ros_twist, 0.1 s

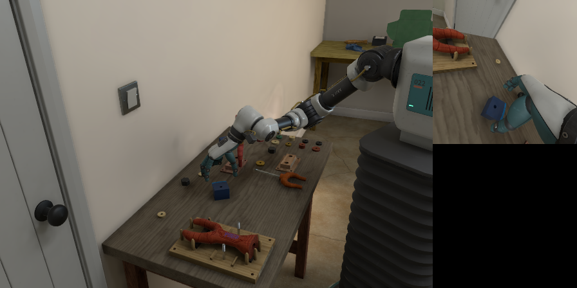R 444 -456 93, 1 0 -100, 89 -45 0, 86, tips 15 -4 124, 24 97 126, 6 97 125, -10 40 66, -21 39 60. Base. Camera 1091 422 755, -52 -73 -44, -80 60 -4

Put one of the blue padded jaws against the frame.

twist: {linear: {x: 0.006, y: 0.001, z: -0.106}, angular: {x: -0.02, y: 0.09, z: 0.09}}
gripper: {position: 0.081}
thumb: {thumb_x: -0.001, thumb_y: 0.049, thumb_z: 0.000}
index: {index_x: 0.000, index_y: -0.042, index_z: 0.000}
middle: {middle_x: 0.000, middle_y: -0.052, middle_z: 0.000}
ring: {ring_x: 0.000, ring_y: 0.000, ring_z: 0.000}
little: {little_x: 0.000, little_y: 0.000, little_z: 0.000}
cmd_vel: {linear: {x: 0.000, y: 0.000}, angular: {z: 0.00}}
